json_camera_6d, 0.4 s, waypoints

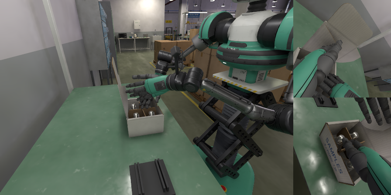R 61 14 726, 14 82 55, -67 49 -55, 30, tips 55 104 74, 27 143 97, 4 154 101, -17 145 98, -40 123 85. L 6 -80 612, -22 -27 94, 91 -41 9, 27, tips 55 -104 74, 27 -141 100, 5 -151 104, -17 -143 101, -40 -123 85. Base. Camera 422, -2 -90 -44
{"right": {"position": [0.061, 0.014, 0.726], "rotation": [0.726, 0.293, -0.622, -0.673, 0.493, -0.552], "gripper": 0.030, "thumb": [0.055, 0.104, 0.074], "index": [0.027, 0.143, 0.097], "middle": [0.004, 0.154, 0.101], "ring": [-0.017, 0.145, 0.098], "little": [-0.040, 0.123, 0.085]}, "left": {"position": [0.006, -0.080, 0.612], "rotation": [-0.356, -0.872, -0.336, 0.909, -0.406, 0.091], "gripper": 0.027, "thumb": [0.055, -0.104, 0.074], "index": [0.027, -0.141, 0.100], "middle": [0.005, -0.151, 0.104], "ring": [-0.017, -0.143, 0.101], "little": [-0.040, -0.123, 0.085]}, "base": [0.000, 0.000, 0.000]}

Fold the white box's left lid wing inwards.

{"right": {"position": [0.063, 0.017, 0.729], "rotation": [0.725, 0.290, -0.624, -0.668, 0.516, -0.537], "gripper": 0.026, "thumb": [0.055, 0.104, 0.074], "index": [0.027, 0.143, 0.097], "middle": [0.005, 0.146, 0.109], "ring": [-0.017, 0.145, 0.097], "little": [-0.040, 0.123, 0.085]}, "left": {"position": [-0.003, -0.080, 0.612], "rotation": [-0.354, -0.873, -0.335, 0.910, -0.404, 0.091], "gripper": 0.028, "thumb": [0.055, -0.104, 0.074], "index": [0.027, -0.143, 0.097], "middle": [0.005, -0.152, 0.103], "ring": [-0.018, -0.147, 0.095], "little": [-0.040, -0.123, 0.085]}, "base": [0.000, 0.000, 0.000]}
